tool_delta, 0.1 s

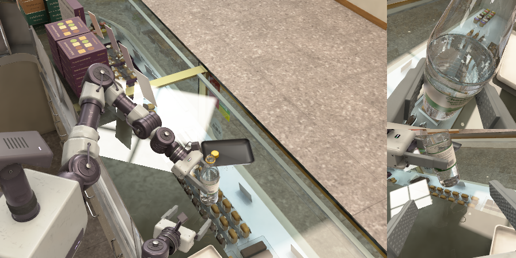R -4 1091 783, 42 37 83, 89 0 -45, 104. L 66 1114 928, 75 42 -51, -56 0 -83, 60. Camera 1224, 0 68 73, 100 0 0

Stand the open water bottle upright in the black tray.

R500500501 L500494499501500499497
